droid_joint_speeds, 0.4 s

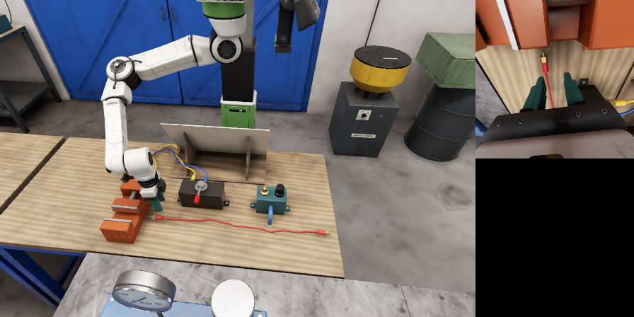R joints 78 80 -119 91 -96 61 99, 704 -212 70, -1 8 -100, -99 -12 0, 36. Torso joints 589. Base. Camera 1309 155 900, -73 -9 -68, -11 99 -1

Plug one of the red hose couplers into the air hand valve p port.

[-0.09, -0.09, 0.02, -0.24, 0.04, -0.01, 0.12, 0.62, 0.000, 0.000, 0.000, 0.000]
